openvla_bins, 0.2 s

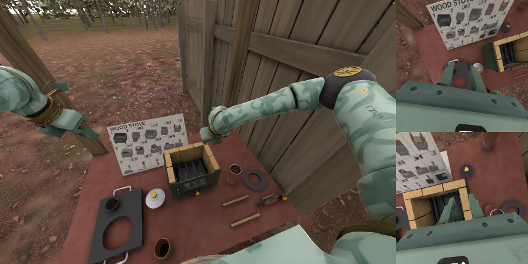R 52 40 623, -14 38 92, 95 -21 23, 32. L -364 10 441, 8 45 89, 98 13 -15, 36. Base. Head -17 43. Camera 732, 0 -73 -68

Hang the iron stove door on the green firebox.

128 127 127 128 128 128 73 128 128 128 128 128 128 83 128 128 128 128 128
